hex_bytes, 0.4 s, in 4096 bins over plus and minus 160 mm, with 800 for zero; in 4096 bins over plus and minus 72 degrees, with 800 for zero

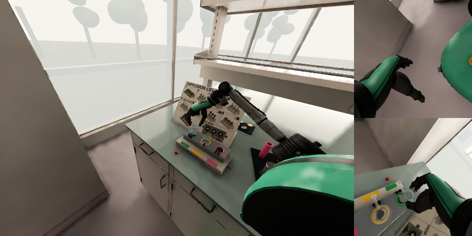R 115 357 511, -5 100 -5, -98 -4 17, 34, tips 15 22 124, 24 72 126, 7 70 125, -10 43 55, -22 42 51. L -312 926 -182, -7 98 -20, 47 -14 -87, 96, tips 15 12 123, 21 -106 124, 4 -106 125, -13 -107 122, -28 -104 102. Base. Head -32 28. Camera 1344, 3 54 84, 100 -5 0

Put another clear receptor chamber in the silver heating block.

7F77FB87A800800800CC0800800800800800800800800800800800800800800800800800800800800800000800800800800800800800800800800800800800800800800800800800800
